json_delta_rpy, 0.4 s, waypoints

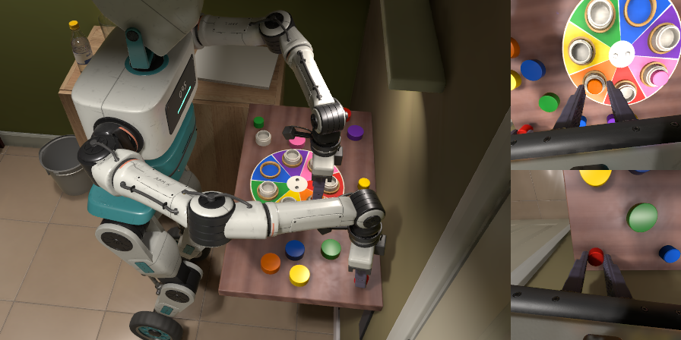R 644 -259 44, 13 -1 -99, 5 100 0, 31. L 506 -61 77, 0 0 -100, -12 99 0, 42. Base. Camera 527 -854 1094, -14 62 -77, 97 22 0

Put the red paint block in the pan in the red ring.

{"right": {"position": {"x": -42.6, "y": 102.2, "z": 32.5}, "rotation": {"roll": 0.0, "pitch": 0.2, "yaw": 3.4}, "grip": 0.18}, "left": {"position": {"x": -70.1, "y": 80.4, "z": 22.0}, "rotation": {"roll": 0.1, "pitch": 0.0, "yaw": 0.1}, "grip": 0.50}}
